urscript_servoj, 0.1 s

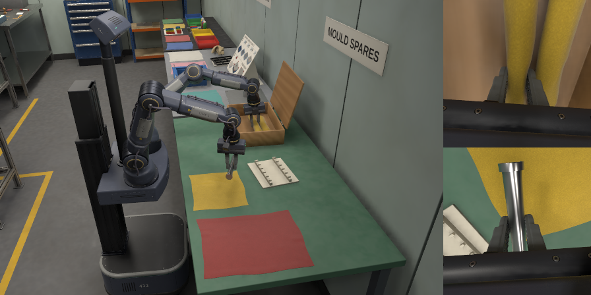R joints -1 19 -6 91 -19 69 -73, 466 -298 104, 0 0 -100, -97 26 0, 21. L joints 3 56 19 51 -37 76 -74, 657 196 38, 9 0 -100, 100 0 9, 24. Torso joints 407. Base. Camera 314 -1564 948, 8 86 -51, 99 -10 -2
servoj([-0.0238, 0.3323, -0.1124, 1.5925, -0.3342, 1.2026, -1.2722]) # right
rq_move(206) # right
servoj([0.0518, 0.9696, 0.3241, 0.8824, -0.6439, 1.3225, -1.2940]) # left
rq_move(200) # left
set_torso([0.407])
set_base([0.000, 0.000, 0.0000])

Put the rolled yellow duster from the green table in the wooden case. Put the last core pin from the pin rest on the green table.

servoj([-0.0245, 0.3311, -0.1120, 1.5910, -0.3341, 1.2052, -1.2720]) # right
rq_move(255) # right
servoj([0.0629, 0.9434, 0.3223, 0.9525, -0.6443, 1.2843, -1.2727]) # left
rq_move(223) # left
set_base([0.000, 0.000, -0.0001])
